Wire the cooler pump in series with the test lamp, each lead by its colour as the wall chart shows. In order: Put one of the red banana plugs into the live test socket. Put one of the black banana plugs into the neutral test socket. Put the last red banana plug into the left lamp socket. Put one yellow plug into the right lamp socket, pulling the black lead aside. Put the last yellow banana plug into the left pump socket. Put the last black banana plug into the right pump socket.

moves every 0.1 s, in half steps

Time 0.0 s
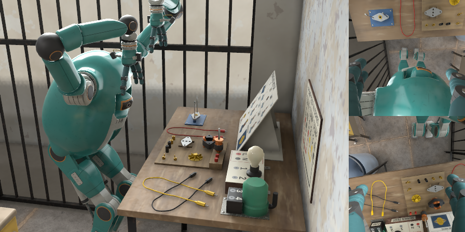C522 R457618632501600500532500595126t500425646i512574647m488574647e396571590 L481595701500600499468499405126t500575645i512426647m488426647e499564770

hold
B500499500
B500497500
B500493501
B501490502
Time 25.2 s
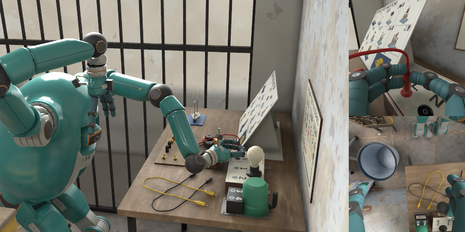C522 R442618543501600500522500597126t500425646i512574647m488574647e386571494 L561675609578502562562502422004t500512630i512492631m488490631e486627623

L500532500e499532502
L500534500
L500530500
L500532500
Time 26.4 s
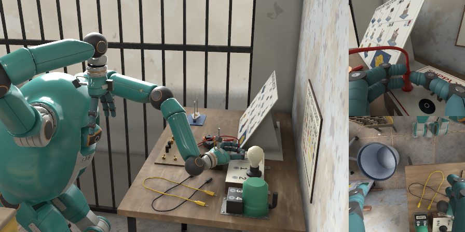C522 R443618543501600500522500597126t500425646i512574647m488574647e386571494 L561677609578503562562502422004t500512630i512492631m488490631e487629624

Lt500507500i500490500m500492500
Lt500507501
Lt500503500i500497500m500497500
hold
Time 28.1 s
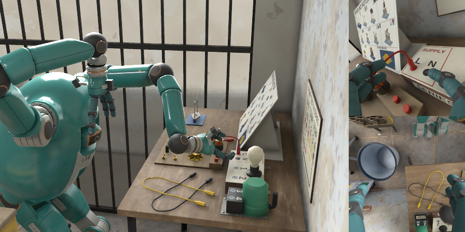C522 R442618543501600500522500597126t500425646i512574647m488574647e386571494 L546670600578533553535547419071t500545644i512457645m488457645e487606628

L467494490525530557500
L469496491525534556500
L471500492525538556500
L471504492524540555500
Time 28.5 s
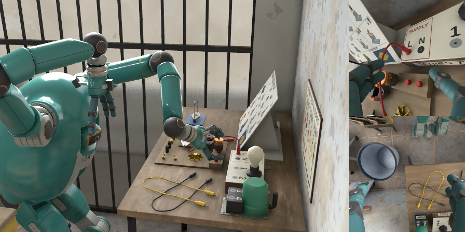C522 R442618543501600500522500597126t500425646i512574647m488574647e386571494 L539670598572556542490568427074t500546646i512455647m488455647e488596636

L471504492523542552500
L471506492524546550500
L471506490522550549500
L471506490520552548500t500496497i500504496m500504496
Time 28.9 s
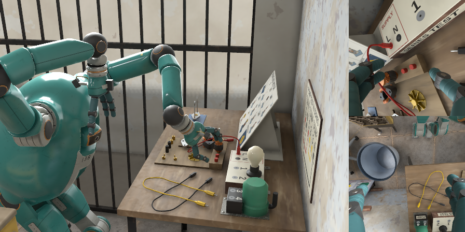C522 R442618543501600500522500597126t500425646i512574647m488574647e386571494 L532671596560574531443566451074t500546646i512455647m488455647e489592643

L472508488518554548500t500491491i500512485m500512485
L471510487518554545500t500489486i500512485m500512485
L471510487516556544500t500489487i500510489m500510489
L471512485514560543500t500492492i500510496m500510496
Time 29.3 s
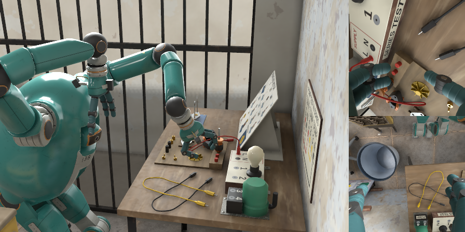C522 R442618543501600500522500597126t500425646i512574647m488574647e386571494 L526673593545586522414549484050t500535635i512468633m488468633e491593649

L472514484510562541500i500509499m500510499
L471516483507562539500t500497499i500505500m500505500e508514515
L469520482504562536500t500496500i500504500m500504500
L469524482502560535500t500493501i500502500
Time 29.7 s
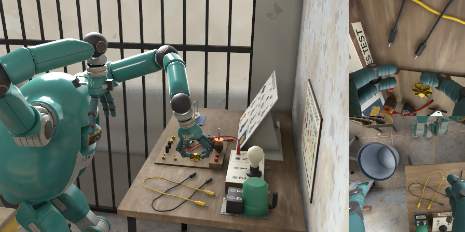C522 R442618543501600500522500597126t500425646i512574647m488574647e386571494 L518677589524596511408519535033t500528629i512477631m488477631e493596653

L476530485501554530500t500494499i500502499m500502499
L484532492500542522500t500498500i500501500m500501500
L493528496500524513500t500499499i500503499m500503499
L498518499499510506500t500495498i500506498m500506498
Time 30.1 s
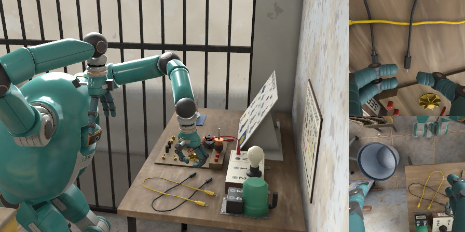C522 R442618543501600500522500597126t500425646i512574647m488574647e386571494 L514683587510599507421504561026t500523629i512479630m488479630e495603654

L500508500t500500501i500499500m500499500
Lt500501501m500497501
hold
hold
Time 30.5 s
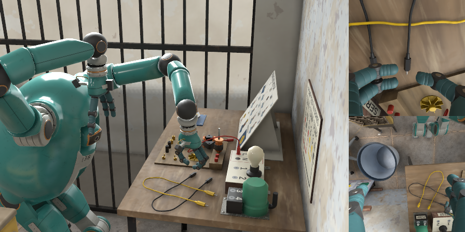C522 R442618543501600500522500597126t500425646i512574647m488574647e386571494 L514684587509599506422503562025t500522629i512479630m488479630e495604654

L499514497497500501500
L498528495495500502500t500498500i500502500m500502500
L496538494496500503500t500497499i500501500
L496538495496500503500t500498500i500502500
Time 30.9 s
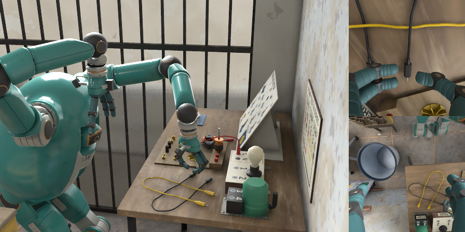C522 R442618543501600500522500597126t500425646i512574647m488574647e386571494 L514689586508600504422504562023t500521629i512480630m488480630e496607654

L497534496t500498500
L500524500t500495498i500503499m500503498
L502516501t500500499i500501500m500501500
L500510500t500502501i500500501m500500501
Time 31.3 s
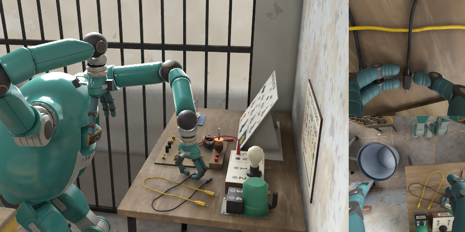C522 R442618543501600500522500597126t500425646i512574647m488574647e386571494 L513695585507600503422504562018t500517628i512482630m488482629e496611653

Lm500499501
L500502500
Lt500496500i500504500m500504500
Lt500494500i500505500m500505500
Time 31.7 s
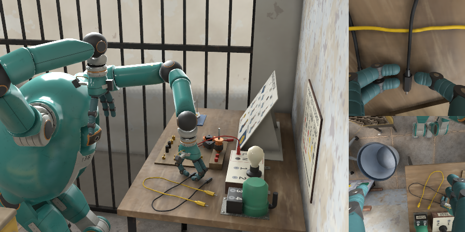C522 R442618543501600500522500597126t500425646i512574647m488574647e386571494 L513696585507600503422504562020t500519629i512482631m488482631e496611653

Li500505500m500505500
L500500500t500497500i500505500m500505500
Lt500497500i500505500m500505500
Lt500502500i500505500m500499500
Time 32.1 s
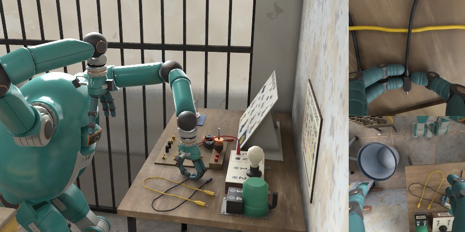C522 R442618543501600500522500597126t500425646i512574647m488574647e386571494 L513696585507600503422504562009t500514630i512489631m488488631e496611653

Li500505500m500499500
Lt500499499i500500499m500502499
Lt500494498i500501499m500505498
Lt500491496i500503498m500507497
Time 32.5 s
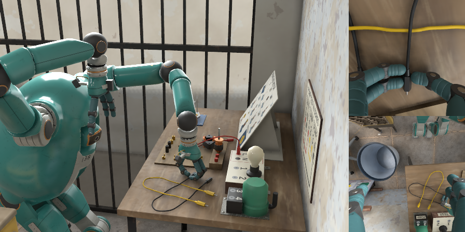C522 R442618543501600500522500597126t500425646i512574647m488574647e386571494 L513696585507600503422504562007t500514629i512490630m488488631e496611653

Li500504498m500507497
L500496500t500495497m500506498
L500488500t500498499i500502499m500504499
L500476500
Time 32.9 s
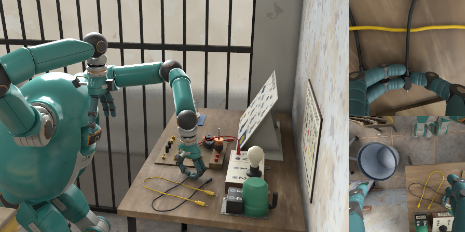C522 R442618543501600500522500597126t500425646i512574647m488574647e386571494 L513694585507600503422504562006t500513629i512490630m488489631e496611653

L500466500t500497499i500503499
L500464500
L500470500e495478504
L500484500e496484503
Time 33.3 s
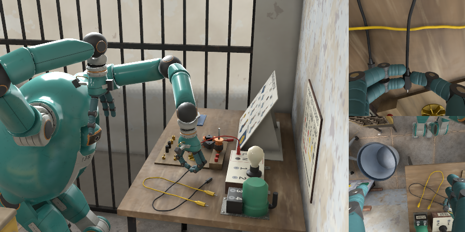C522 R442618543501600500522500597126t500425646i512574647m488574647e386571494 L513687585507600503422504562006t500513629i512490631m488489631e496607654

L500496500
hold
hold
hold
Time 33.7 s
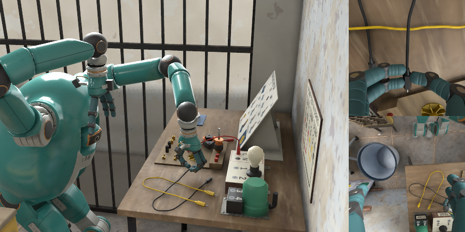C522 R442618543501600500522500597126t500425646i512574647m488574647e386571494 L513687585507600503422504562006t500513629i512490631m488489631e495606654

L498486499499492497500
L498470499500480491500
L500448500500464482500
L502432501500450473500
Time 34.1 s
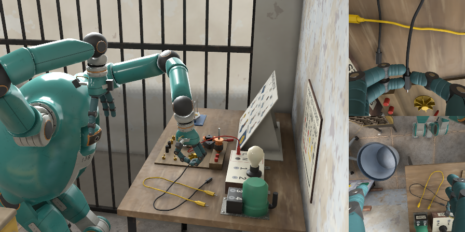C522 R442618543501600500522500597126t500425646i512574647m488574647e386571494 L513681585514599504414510550006t500513629i512490631m488489631e494601654

L503422499497442467500
L505422498494436463500
L509428500490434461500e469438477
L513432500488436458500
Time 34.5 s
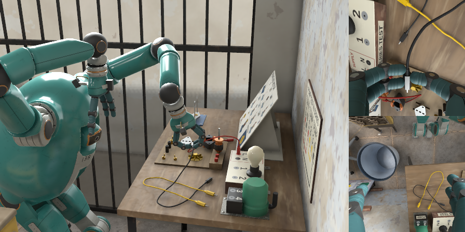C522 R442618543501600500522500597126t500425646i512574647m488574647e386571494 L516662585539591512408539501006t500513629i512490631m488489631e488587651

L517436502484438456500
L520440501482440457500t500496498i500504498m500504498
L528446503480442456500
L538456506476444454500t500495498m500505498
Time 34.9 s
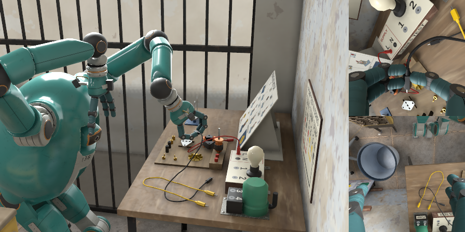C522 R442618543501600500522500597126t500425646i512574647m488574647e386571494 L522650586559578521434562457006t500513629i512491631m488490631e482579645

L547474508475448451500t500494497i500505497m500506497
L554490512474450451500
L555506515470454449500t500493496i500506497e496512469
L555518519469458446500
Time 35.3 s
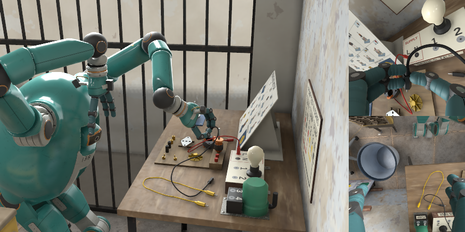C522 R442618543501600500522500597126t500425646i512574647m488574647e386571494 L534648589575558531480565427005t500513629i512491630m488490631e481580639

L553526520469462446500t500492496m500507497
L553534520467464445500
L554540521466470442500t500491495i500507496m500508496
L554546521466474442500
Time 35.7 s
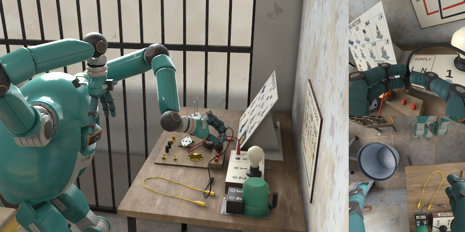C522 R442618543501600500522500597126t500425646i512574647m488574647e386571494 L544654593584537539518548414005t500513630i512491631m488490631e483590632

L553548523466480442500t500490494i500508496m500510495
L553552525468484443500
L547552522474490453500t500489493i500509495m500510494
L538546517480494465500
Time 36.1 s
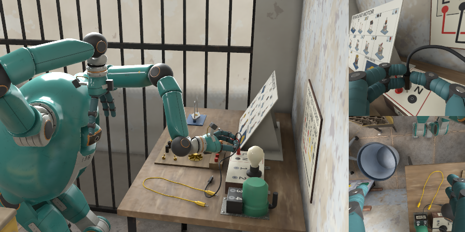C522 R442618543501600500522500597126t500425646i512574647m488574647e386571494 L556664598589513544542515410005t500513630i512492631m488490631e486607627

L525532513490498479500t500488492i500510494m500511494
L514522507497500492500
L507510504498500499500t500487492
Lt500486491i500511494m500512493
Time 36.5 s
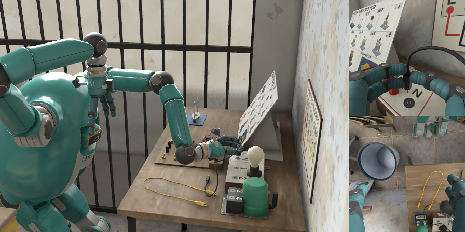C522 R442618543501600500522500597126t500425646i512574647m488574647e386571494 L560669600589507544544506410004t500512630i512492631m488490631e487615626

L500500500
Lt500485490i500511493m500513492
hold
Lt500484489i500512492m500514492
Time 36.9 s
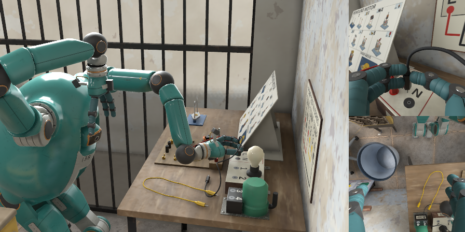C522 R442618543501600500522500597126t500425646i512574647m488574647e386571494 L560669600589507544544506410004t500512630i512492631m488490631e487615626

hold
hold
hold
L499506497498500504500
L498512495495500504500
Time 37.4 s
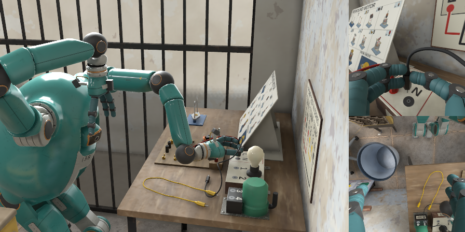C522 R442618543501600500522500597126t500425646i512574647m488574647e386571494 L559670599589509544544506410004t500512630i512492630m488490631e487615626

L498516495495500506500
L497516496495500506500
L500514500
L500516500
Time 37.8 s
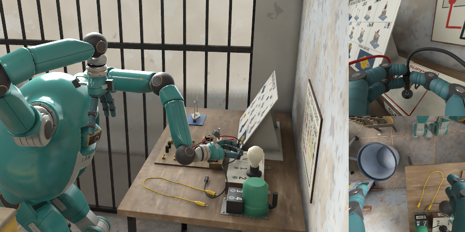C522 R442618543501600500522500597126t500425646i512574647m488574647e386571494 L559673599589513544544504410004t500512630i512492630m488490631e488616626

L500520500
L500522500
L500528500
L500534500
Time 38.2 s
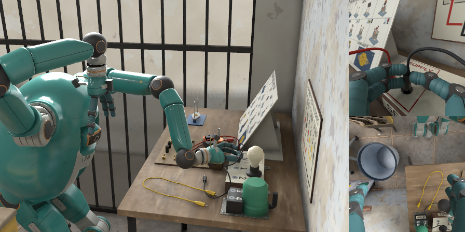C522 R442618543501600500522500597126t500425646i512574647m488574647e386571494 L559676599589512544544504410004t500512630i512492630m488490631e487619625

L498536499
L497538501
hold
hold
hold
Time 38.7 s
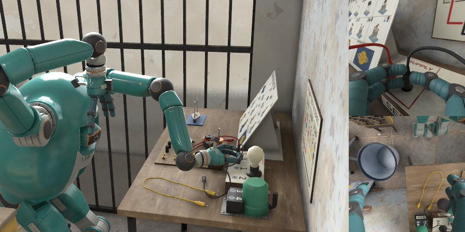C522 R442618543501600500522500597126t500425646i512574647m488574647e386571494 L559677599589511544544503410004t500512630i512492631m488490631e487621625

L499514502
L499502502t500485490i500512493
L499498502t500490493i500507495m500509494
Lt500499497i500498498m500500497
